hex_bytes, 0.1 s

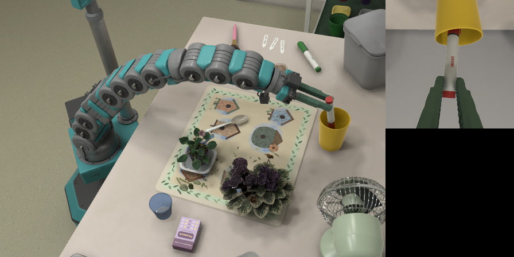R 257 949 855, 89 40 -23, 30 -13 94, 18. Camera 1894, -9 76 64, 99 11 0

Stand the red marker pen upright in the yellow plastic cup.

8797EC8497FF8147F6E5A
